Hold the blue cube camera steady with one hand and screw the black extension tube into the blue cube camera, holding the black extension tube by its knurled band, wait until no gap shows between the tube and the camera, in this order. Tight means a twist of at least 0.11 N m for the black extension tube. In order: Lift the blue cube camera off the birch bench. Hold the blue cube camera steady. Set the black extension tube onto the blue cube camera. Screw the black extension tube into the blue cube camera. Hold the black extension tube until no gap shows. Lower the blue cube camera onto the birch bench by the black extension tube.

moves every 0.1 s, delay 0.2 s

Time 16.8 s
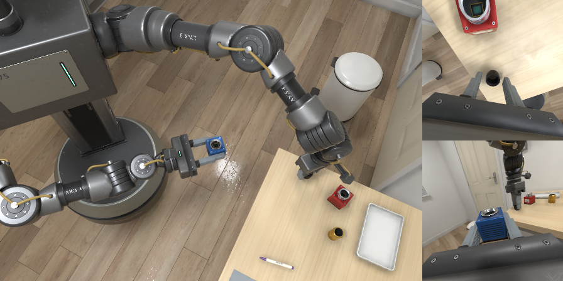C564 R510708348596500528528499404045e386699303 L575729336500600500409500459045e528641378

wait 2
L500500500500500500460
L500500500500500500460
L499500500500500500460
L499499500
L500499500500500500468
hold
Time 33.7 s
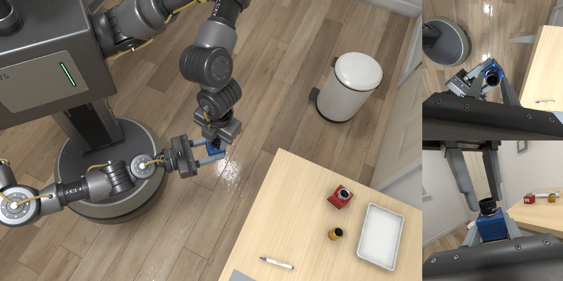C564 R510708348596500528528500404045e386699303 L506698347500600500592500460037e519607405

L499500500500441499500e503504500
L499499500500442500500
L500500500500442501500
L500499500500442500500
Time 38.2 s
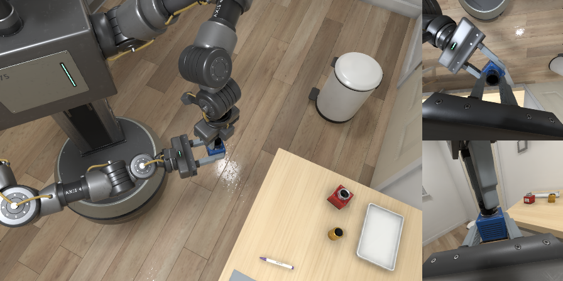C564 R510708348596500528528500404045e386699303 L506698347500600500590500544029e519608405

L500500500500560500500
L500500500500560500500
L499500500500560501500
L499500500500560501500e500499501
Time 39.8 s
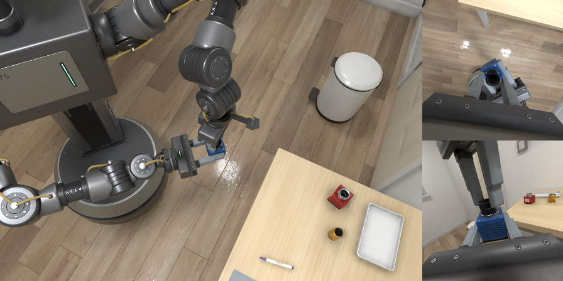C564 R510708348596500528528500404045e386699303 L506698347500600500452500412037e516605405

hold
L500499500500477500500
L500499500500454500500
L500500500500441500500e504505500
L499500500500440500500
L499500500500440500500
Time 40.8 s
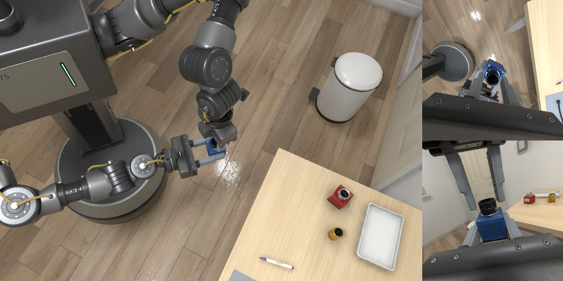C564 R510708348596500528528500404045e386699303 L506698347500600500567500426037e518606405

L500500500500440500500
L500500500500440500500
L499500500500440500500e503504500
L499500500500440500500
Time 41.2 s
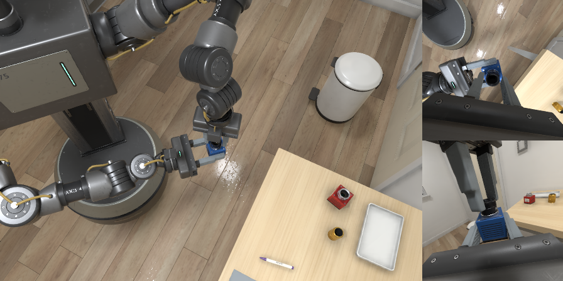C564 R510708348596500528528500404045e386699303 L506698347500600500600500500037e519608405

L499500500500441500500
L499499500500441500500
L499499500500440500500e503504500
L500499500500440500500
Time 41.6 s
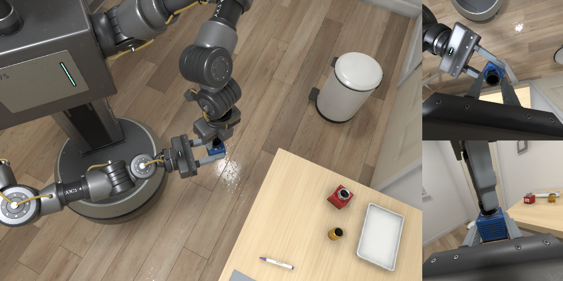C564 R510708348596500528528500404045e386699303 L506698347500600500559500581037e520609405

L500500500500440500500
L500500500500440500500
L499500500500440500500e502504499
L499500500500440500500
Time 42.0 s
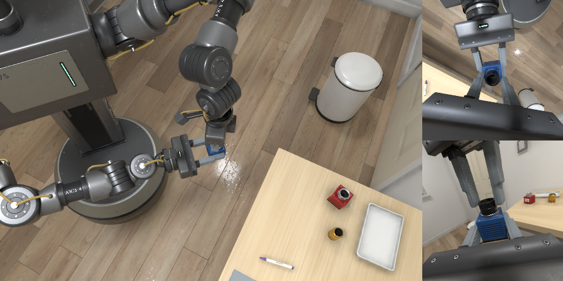C564 R510708348596500528528500404045e386699303 L506698347500600500490500600037e521610405

L500500500500440500500
L500500500500440500500
L500499500500440500500e503504499
L500499500500441500500
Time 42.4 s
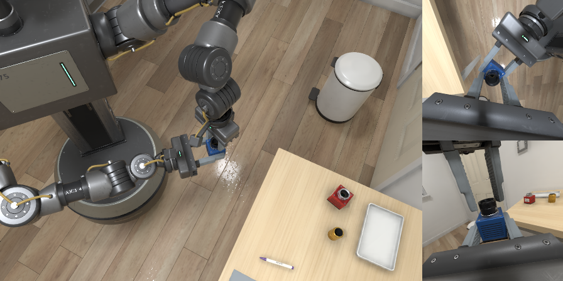C564 R510708348596500528528500404045e386699303 L506698347500600500419500559037e521611405

L500500500500440500500
L500500500500440501500
L499500500500444501500
L499500500500463500500
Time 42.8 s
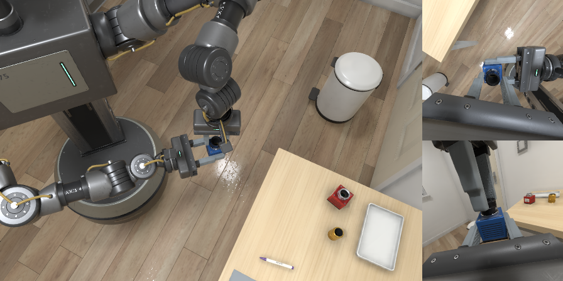C564 R510708348596500528528500404045e386699303 L506698347500600500402501481037e522612405

Le502503500
hold
L500499500500500500492
hold
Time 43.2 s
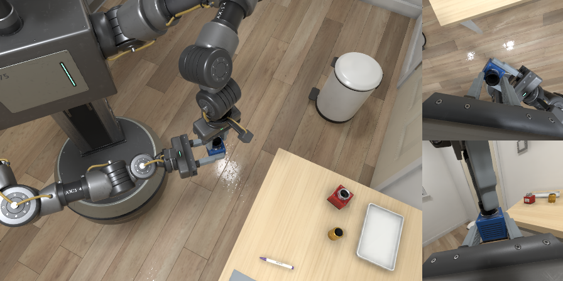C564 R510708348596500528528500404045e386699303 L506698347500600500419500441037e523613405

hold
L500500500500500500492
hold
hold
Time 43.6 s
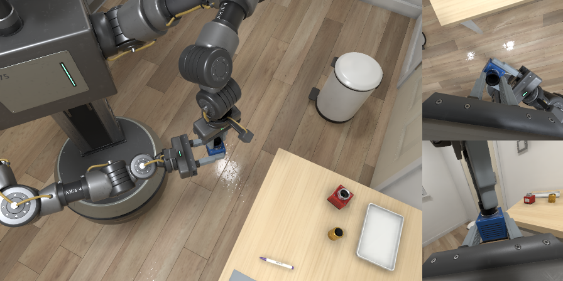C564 R510708348596500528528500404045e386699303 L506698347500600500419500441029e523613405

L500500500500500500492
hold
hold
L499500500500522500500
L499500500500543500500
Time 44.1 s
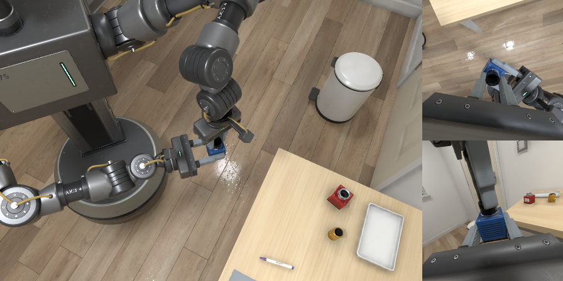C564 R510708348596500528528500404045e386699303 L506698347500600500419500441029e523613405

L499500500500555500500
L499500500500556500500e500499501
L499500500500556500500
L500500500500556500500
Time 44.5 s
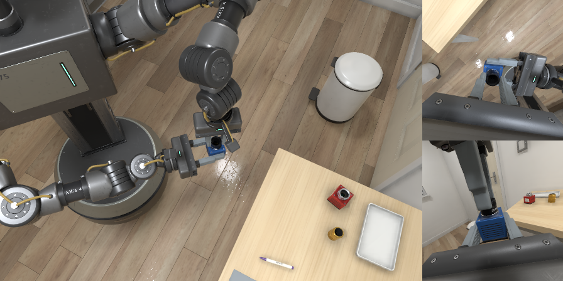C564 R510708348596500528528500404045e386699303 L506698347500600500400500504029e522612405

L500500500500556500500
L499500500499556500500e500499501
L499499500499556500500
L499500501500556500500
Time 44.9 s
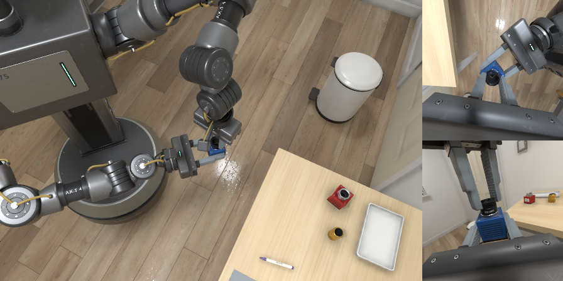C564 R510708348596500528528500404045e386699303 L506698347500600500431500573029e521611405

L500500500500556499500
L499500500500556500500e500500501
L499500500499556500500
L500500501499556500500
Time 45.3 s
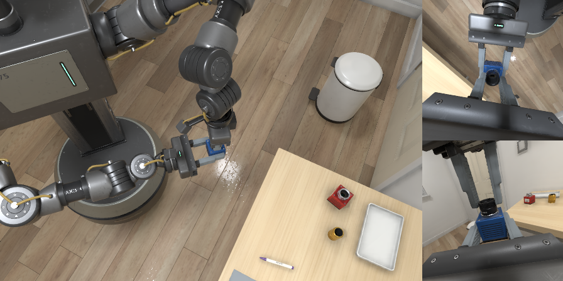C564 R510708348596500528528500404045e386699303 L506698347500600501512499599029e520610404

L500500500499556500500
L500499500500556500500
L499499500500556500500e499499501
L500500500500556500500
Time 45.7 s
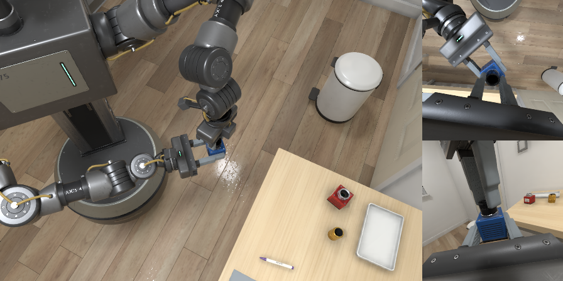C564 R510708348596500528528500404045e386699303 L506698347500600500578500562029e519608405

L500500500499556500500
L500499500500555500500
L499499500500556500500
L499500500500556500500e500499500
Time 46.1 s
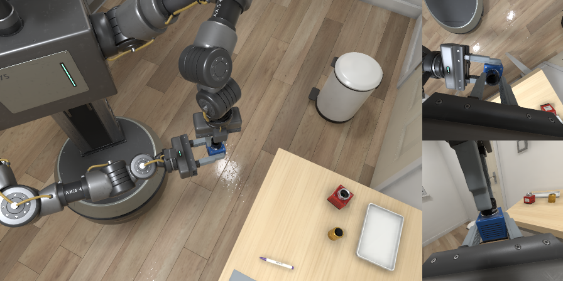C564 R510708348596500528528500404045e386699303 L506698347500600500599500490029e519608405

L500500500500556500500
L500500500500555500500
L500500500500556500500
L499499500500552500500
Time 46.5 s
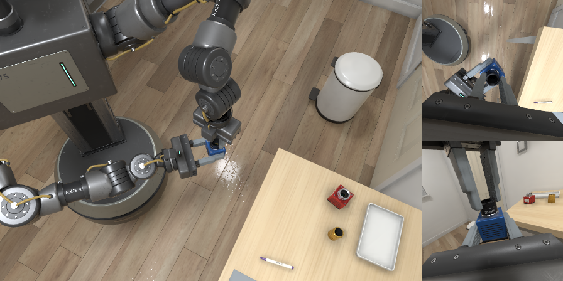C564 R510708348596500528528500404045e386699303 L506698347500600500571500429029e518607405

L499499500500535500500
L500500500500515500500
L500500500500504500500
hold
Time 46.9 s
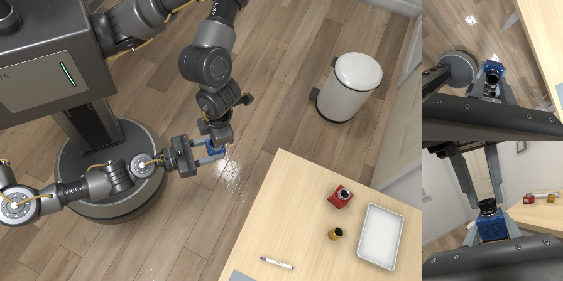C564 R510708348596500528528500404045e386699303 L506698347500600500529500404029e517605405

hold
R499499500500499500530
hold
hold
hold
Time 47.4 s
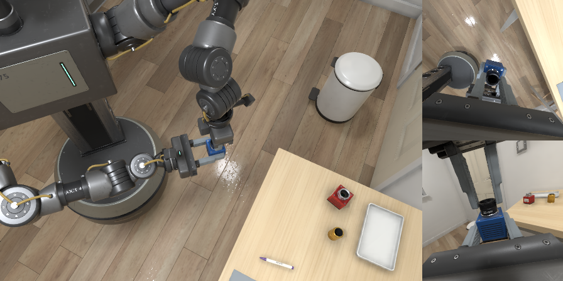C564 R510708348596500528528500404054e386699303 L506698347500600500529500404029e517605405

hold
hold
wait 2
R490500498 L509499503e505505505
R480500495 L519499506
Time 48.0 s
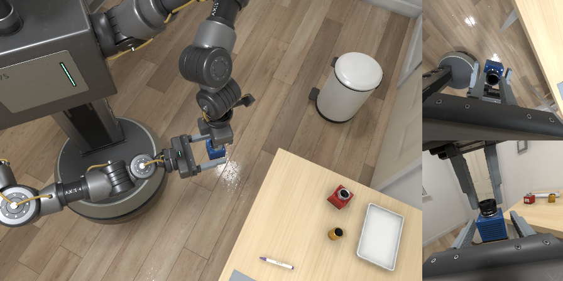C564 R510708348596500528528500404075e386699303 L506698347500600500528500404029e517605405

R473500492 L531500507500499500500
R472499493 L539501503
R475500493 L545503493500498500500
R481500495 L547505481500497500500
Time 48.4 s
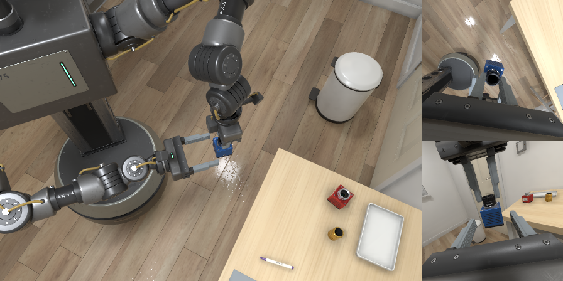C564 R502708346596500528528500404075e378699297 L515698349500600500529500404029e520609409

R490500497 L544507469500496499500
L540507462500497499500
R499500499 L538507459500497499500
L537508459500497499500
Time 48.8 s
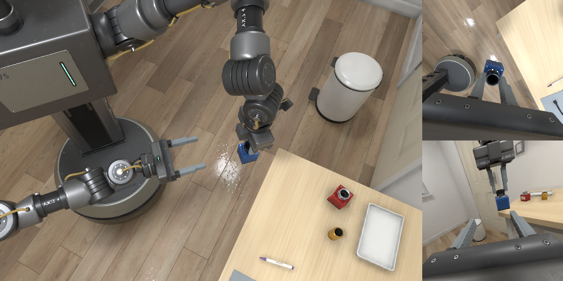C564 R496708344596500528528500404075e374700294 L533700341499600500533500406029e520611397

L536509458500497499500
R500499500 L534510460e491526449
L528511466e496532458
L522512473499500499500e501540465
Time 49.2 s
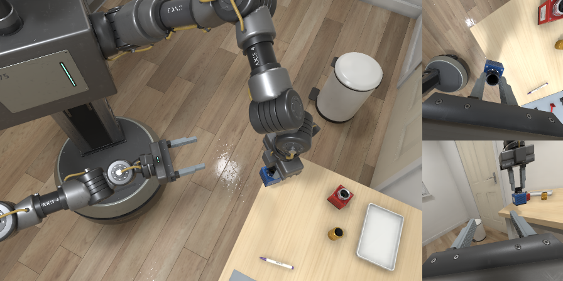C564 R496708344596500528528500404075e374700294 L548704325499600501536501407029e517618377

L516514481e504547470
L509517490e504542478
L504519495
L501516498
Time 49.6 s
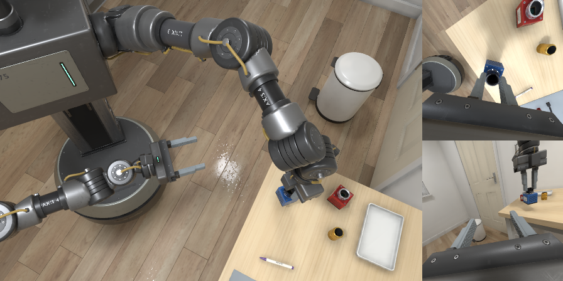C564 R496708344596500528528500404075e374700294 L557709315500600499537499407029e518635364

L500511499500500500500
L499508500
L500507500e501499502
L500505500e501497502
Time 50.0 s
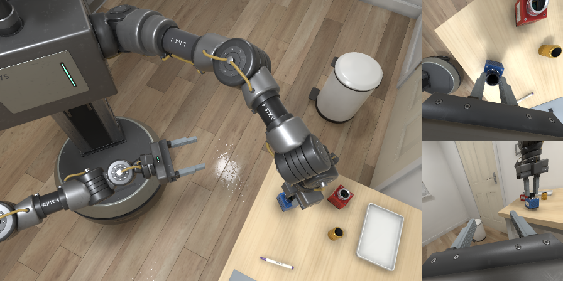C564 R496707344596500528528500404075e374700294 L557715314500600500537500407029e519639363

L500503500e500497501
L499501500
hold
hold
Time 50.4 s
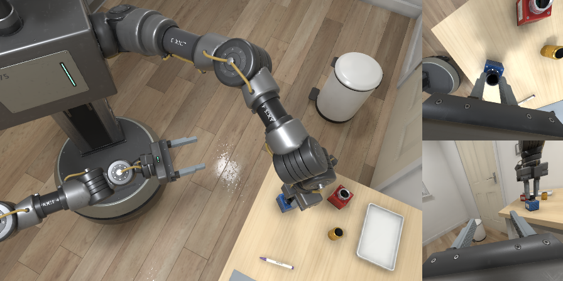C564 R496707344596500528528500404075e374700294 L557717314500600500537500407029e519638364

L500501500500500500526
hold
hold
R500500500
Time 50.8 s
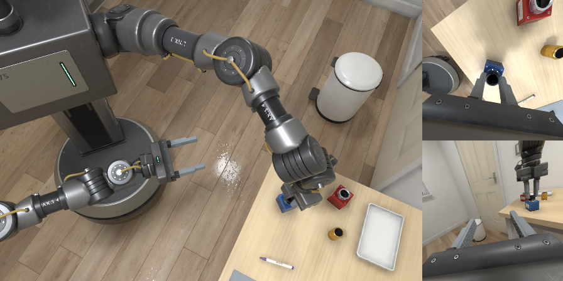C564 R496708344596500528528500404075e374700294 L557717314500600500537500407041e519638364

L500499500
L499492500
L499484500e497498497
L497475503
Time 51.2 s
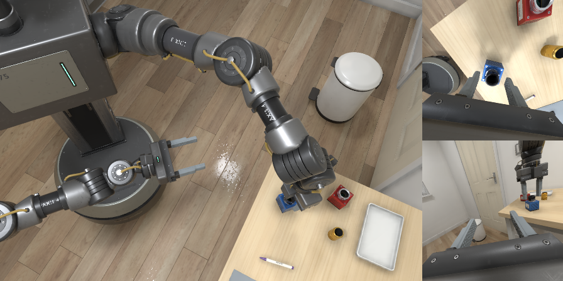C564 R496708344596500528528500404075e374700294 L557716314500600500537500407055e519638364

L492469507
L485467514e501466524
L478470521e504461535
L476476523e504466536
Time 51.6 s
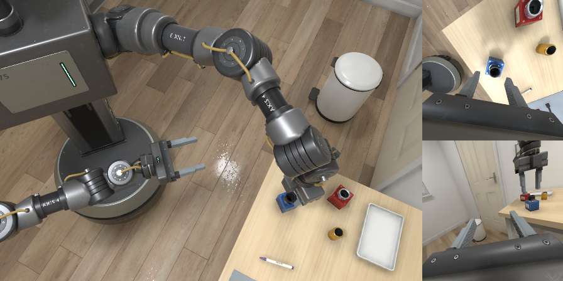C564 R496708344596500528528500404075e374700294 L555705316500600500537499407055e518630368

L479481519e501473529
L487489511
hold
L499500501
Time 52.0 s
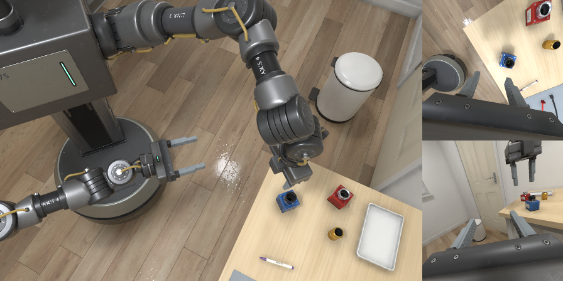C564 R496707344596500528528500404075e374700294 L547698324501600499537499407055e519619381

hold
hold
L499499500
hold
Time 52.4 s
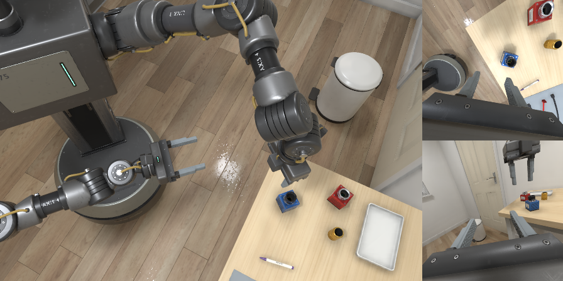C564 R496708344596500528528500404075e374700294 L546698324500600500537500407055e519619381

hold
hold
hold
hold
hold
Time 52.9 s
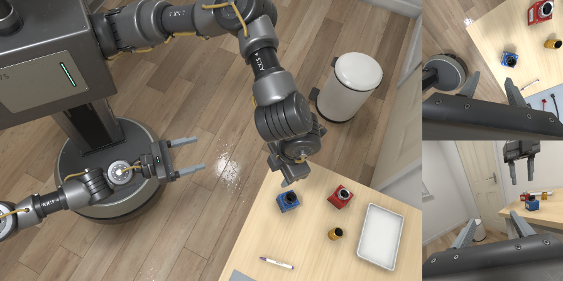C564 R496708344596500528528500404075e374700294 L546697324500600500537500407055e519619381

hold
hold
hold
hold
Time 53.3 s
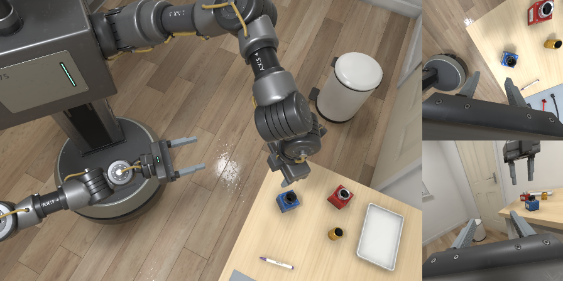C564 R496708344596500528528500404075e374700294 L546697324500600500537500407055e519619381

done
